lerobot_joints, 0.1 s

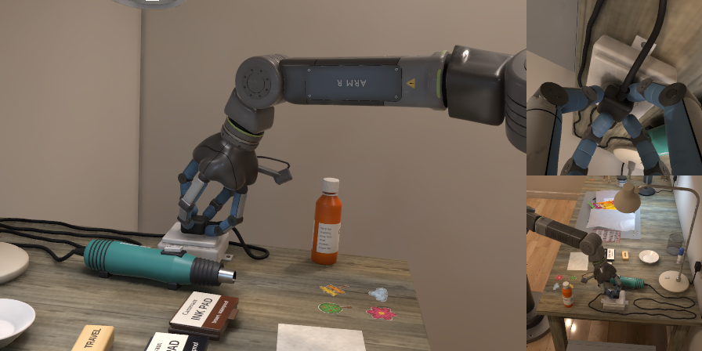R joints -132 -79 -119 32 118 -58 95, 694 -418 815, 40 -19 -90, 41 91 0, 34, tips 0 -26 146, 28 0 146, 1 24 145, -14 0 139. Camera 494 491 1116, 11 -97 -24, -99 -13 6
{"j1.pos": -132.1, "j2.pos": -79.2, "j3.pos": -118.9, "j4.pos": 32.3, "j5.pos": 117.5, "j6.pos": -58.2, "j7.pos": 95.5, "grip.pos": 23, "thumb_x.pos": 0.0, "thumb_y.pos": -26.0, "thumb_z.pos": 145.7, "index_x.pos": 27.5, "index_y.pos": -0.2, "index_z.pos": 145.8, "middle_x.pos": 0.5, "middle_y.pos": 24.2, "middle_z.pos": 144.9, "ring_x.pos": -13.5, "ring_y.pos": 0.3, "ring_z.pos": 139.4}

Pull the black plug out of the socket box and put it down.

{"j1.pos": -132.6, "j2.pos": -78.7, "j3.pos": -118.7, "j4.pos": 31.5, "j5.pos": 117.5, "j6.pos": -59.2, "j7.pos": 95.8, "grip.pos": 13, "thumb_x.pos": 0.0, "thumb_y.pos": -9.1, "thumb_z.pos": 137.7, "index_x.pos": 1.4, "index_y.pos": -0.7, "index_z.pos": 132.2, "middle_x.pos": 2.5, "middle_y.pos": 3.2, "middle_z.pos": 133.8, "ring_x.pos": -13.5, "ring_y.pos": -0.7, "ring_z.pos": 141.4}
